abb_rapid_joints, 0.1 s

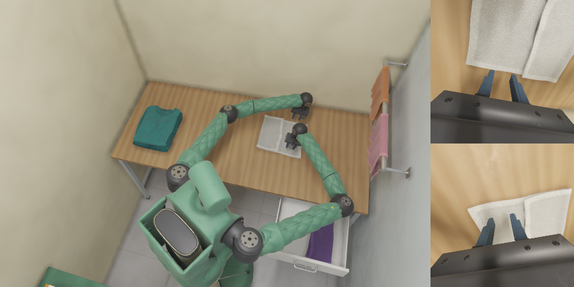R joints 78 23 -84 91 -94 85 -144, 797 51 897, -8 15 -99, -49 85 17, 34. L joints 81 21 -84 57 77 -96 66, 1005 170 898, -9 14 -99, -49 85 17, 34. Torso joints 668. Base. Camera -186 -517 2698, 31 44 -84, 72 -69 -10
T_ROB_R: MoveAbsJ [77.7,23.5,-84.3,90.8,-94.2,84.7,-143.6], vmax, fine, tool0;
T_ROB_R: g_MoveTo 33.7;
T_ROB_L: MoveAbsJ [81.0,20.8,-83.9,56.7,77.2,-96.1,65.6], vmax, fine, tool0;
T_ROB_L: g_MoveTo 33.9;
Set_torso [667.8];
Set_base [0.0,0.0,0.0];

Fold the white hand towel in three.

T_ROB_R: MoveAbsJ [78.6,25.7,-85.1,90.6,-95.3,85.9,-145.6], vmax, fine, tool0;
T_ROB_L: MoveAbsJ [80.8,17.3,-82.3,52.6,77.0,-94.2,64.8], vmax, fine, tool0;
